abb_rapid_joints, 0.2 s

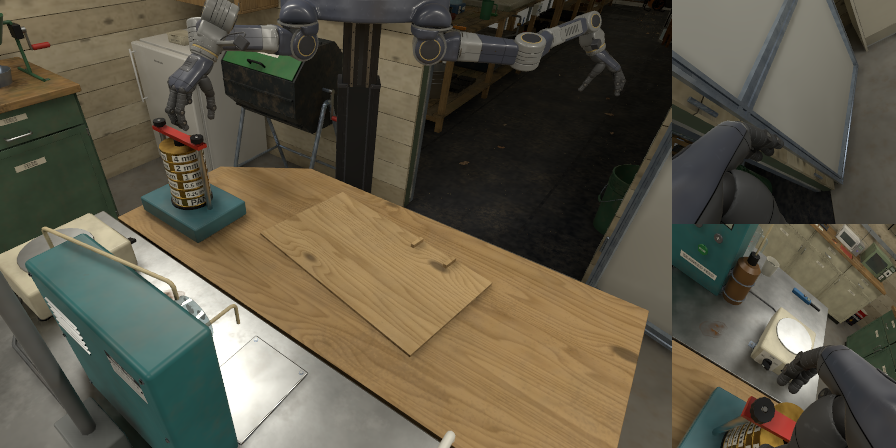R joints 54 101 -70 72 63 -91 53, 592 -402 1176, 0 0 -100, 78 -63 0, 61, tips 15 9 124, 24 84 125, 6 85 125, -10 41 65, -21 39 58. L joints 84 91 77 38 -53 -74 -49, 5 855 1069, 0 0 -100, -27 -96 0, 96, tips 15 12 123, 21 -106 124, 4 -106 125, -13 -107 122, -28 -104 102. Torso joints 602. Base. Camera 1525 -70 1593, -79 0 -61, -2 100 2
T_ROB_R: MoveAbsJ [54.0,100.5,-70.0,72.3,62.8,-91.0,53.4], vmax, fine, tool0;
T_ROB_R: g_MoveTo 60.6;
T_ROB_R: Set_thumb [14.7,8.9,124.3];
T_ROB_R: Set_index [23.7,84.3,125.2];
T_ROB_R: Set_middle [5.9,84.5,125.0];
T_ROB_R: Set_ring [-9.7,40.8,65.4];
T_ROB_R: Set_little [-21.1,39.2,58.5];
T_ROB_L: MoveAbsJ [84.2,91.3,76.9,37.7,-53.0,-73.7,-48.7], vmax, fine, tool0;
T_ROB_L: g_MoveTo 96.0;
T_ROB_L: Set_thumb [15.1,12.0,123.1];
T_ROB_L: Set_index [21.1,-105.7,124.2];
T_ROB_L: Set_middle [4.0,-106.2,125.3];
T_ROB_L: Set_ring [-12.5,-106.9,121.5];
T_ROB_L: Set_little [-28.1,-104.4,102.2];
Set_torso [602.3];
Set_base [0.0,0.0,0.0];

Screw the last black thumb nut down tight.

T_ROB_R: MoveAbsJ [54.8,100.0,-63.7,78.0,61.5,-98.1,54.2], vmax, fine, tool0;
T_ROB_R: g_MoveTo 60.5;
T_ROB_R: Set_thumb [14.8,8.9,124.3];
T_ROB_R: Set_index [23.9,84.1,125.3];
T_ROB_R: Set_middle [5.7,85.2,125.9];
T_ROB_R: Set_ring [-9.7,39.8,65.7];
T_ROB_R: Set_little [-20.7,39.1,59.7];
T_ROB_L: MoveAbsJ [84.1,91.0,77.0,37.9,-52.9,-73.5,-48.9], vmax, fine, tool0;
Set_torso [604.7];
